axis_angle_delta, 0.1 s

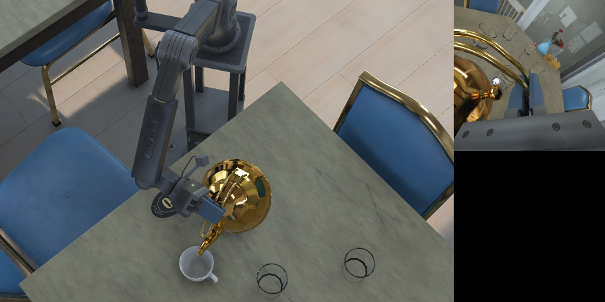R 532 117 973, 37 93 -6, 57 -17 81, 6. Camera 1130 232 2674, -41 -7 -91, -21 98 2

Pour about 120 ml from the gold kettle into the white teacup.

position: 0.5 -0.2 0.3; rotation: 0.34 0.94 0.00 3.2; gripper: 0.0
